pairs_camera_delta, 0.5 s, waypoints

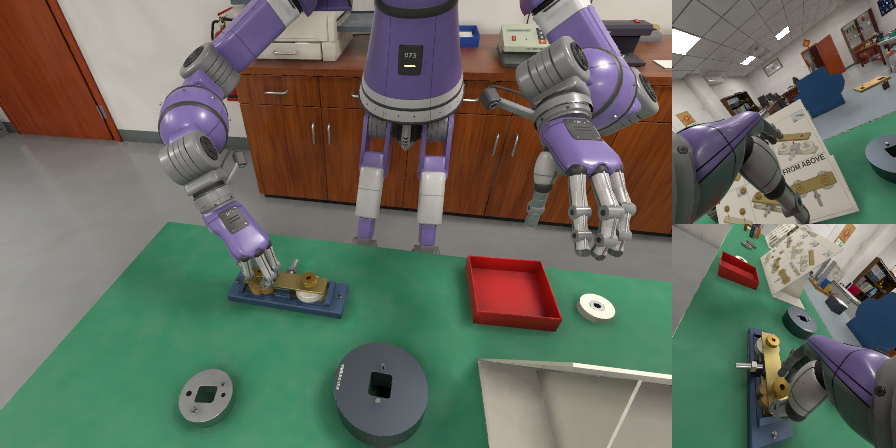R -138 83 644, 3 75 66, 70 45 -55, 35, tips 15 23 124, 23 74 125, 7 72 125, -10 40 63. L 273 8 444, -4 96 27, 0 -27 96, 96, tips 15 12 123, 21 -106 124, 4 -106 125, -13 -107 122. Base. Camera 534, -5 -76 -65

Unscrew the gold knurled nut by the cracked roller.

R: position x=+1 y=+0 z=+1 rotation rx=+1.8 ry=+41.6 rz=+35.2 grip=-1 thumb thumb_x=+0 thumb_y=+0 thumb_z=+0 index index_x=+0 index_y=-1 index_z=+0 middle middle_x=+0 middle_y=+0 middle_z=+0 ring ring_x=+0 ring_y=+0 ring_z=+3 | L: position x=+0 y=+0 z=+0 rotation rx=+0.8 ry=+0.2 rz=-0.1 thumb thumb_x=+0 thumb_y=+0 thumb_z=+0 | base forward=+0 left=+0 turn_left=+0.0
